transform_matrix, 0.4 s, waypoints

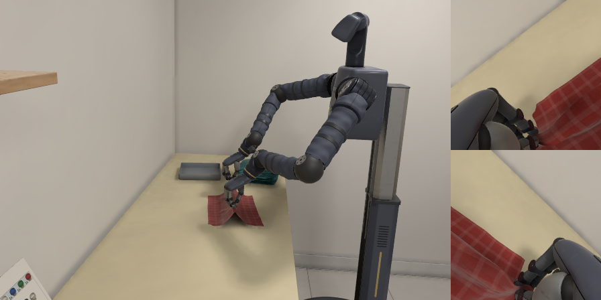R 539 -158 91, 1 0 -100, 99 16 1, 0, tips 14 38 124, 22 50 125, 5 48 125, -13 47 122, -28 49 109. L 495 152 90, 0 0 -100, -99 -16 0, 0, tips 18 -41 124, 23 -53 126, 3 -46 124, -13 -47 122, -28 -49 109. Base. Camera 357 1784 726, 10 -96 -24, -99 -11 3
right matrix: -0.161 0.987 0.007 0.539 0.987 0.161 0.001 -0.158 0.000 0.007 -1.000 0.091; gripper: 0.000; thumb: 0.014 0.038 0.124; index: 0.022 0.050 0.125; middle: 0.005 0.048 0.125; ring: -0.013 0.047 0.122; little: -0.028 0.049 0.109
left matrix: 0.155 -0.988 -0.002 0.495 -0.988 -0.155 -0.001 0.152 0.001 0.002 -1.000 0.090; gripper: 0.000; thumb: 0.018 -0.041 0.124; index: 0.023 -0.053 0.126; middle: 0.003 -0.046 0.124; ring: -0.013 -0.047 0.122; little: -0.028 -0.049 0.109
base: 0.000 0.000 0.000

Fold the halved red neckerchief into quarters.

right matrix: -0.160 0.987 -0.004 0.542 0.987 0.160 0.002 -0.158 0.003 -0.004 -1.000 0.133; thumb: 0.019 0.068 0.111; index: 0.019 0.031 0.116; middle: 0.005 0.042 0.120; ring: -0.013 0.048 0.122
left matrix: 0.154 -0.988 0.004 0.499 -0.988 -0.154 0.002 0.152 -0.001 -0.004 -1.000 0.133; thumb: 0.019 -0.068 0.111; index: 0.019 -0.032 0.117; middle: 0.004 -0.040 0.121; little: -0.028 -0.050 0.109
